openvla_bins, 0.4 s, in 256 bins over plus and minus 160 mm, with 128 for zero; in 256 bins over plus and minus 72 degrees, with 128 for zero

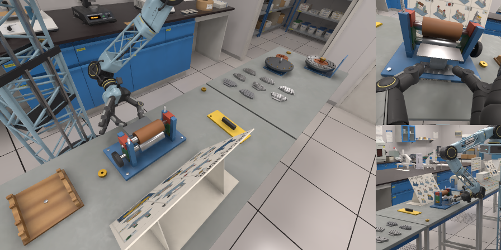R -235 -23 766, 57 79 -22, -71 35 -60, 60, tips 0 -42 176, 30 125 157, 0 41 178, -30 122 159. Camera 626, 9 -69 -71

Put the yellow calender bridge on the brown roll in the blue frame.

124 118 130 128 128 128 102 128 128 128 128 128 128 128 128 128 128 128 128
